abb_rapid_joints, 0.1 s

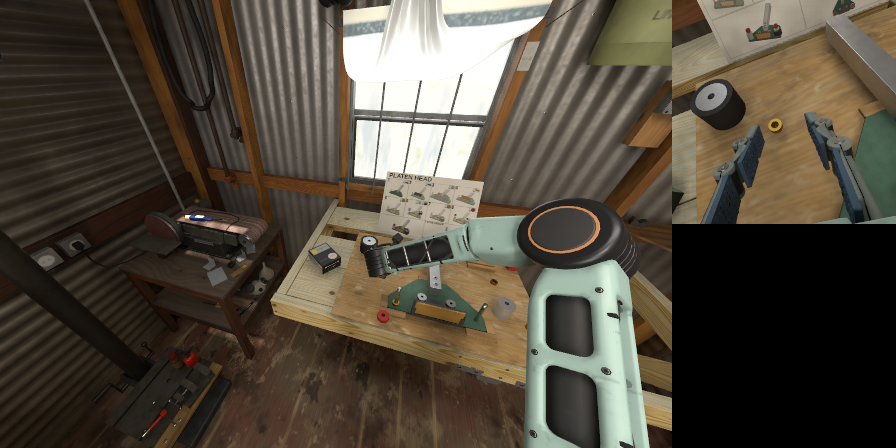R joints -3 54 49 107 -120 54 -61, 605 329 94, 75 9 -66, 12 -99 0, 54. Torso joints 412. Base. Camera -5 181 688, 69 43 -58, 53 -85 0
MoveAbsJ [-2.9,53.8,48.6,107.2,-120.5,53.7,-60.7], vmax, fine, tool0;
g_MoveTo 53.7;
Set_torso [412.4];
Set_base [0.0,0.0,0.0];

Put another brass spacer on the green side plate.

MoveAbsJ [-5.4,57.9,47.0,99.3,-119.5,51.6,-65.1], vmax, fine, tool0;
Set_base [0.1,0.0,0.0];
